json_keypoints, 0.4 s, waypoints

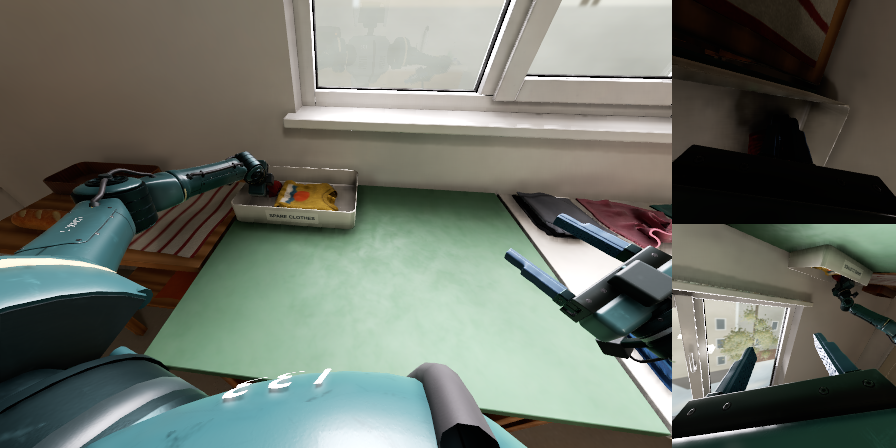R 431 -161 236, 68 73 0, -67 62 -42, 81. L 658 531 28, 59 32 -74, 70 26 67, 11. Base. Head 22 42. Camera 107 32 474, 69 28 -67, 38 -93 0
{"right": {"points": [348.7, -248.3, 236.7, 464.0, -191.7, 257.5, 397.0, -129.4, 215.4]}, "left": {"points": [586.6, 492.9, 117.2, 668.4, 534.8, 38.5, 646.8, 526.7, 17.9]}, "base": [0.0, 0.0, 0.000], "head": [0.386, 0.732]}

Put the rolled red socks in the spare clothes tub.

{"right": {"points": [348.9, -248.4, 236.5, 464.2, -191.7, 257.3, 397.2, -129.4, 215.2]}, "left": {"points": [586.1, 481.8, 114.9, 663.6, 531.1, 36.5, 643.3, 525.6, 17.9]}, "base": [0.0, -0.1, 0.000], "head": [0.384, 0.732]}
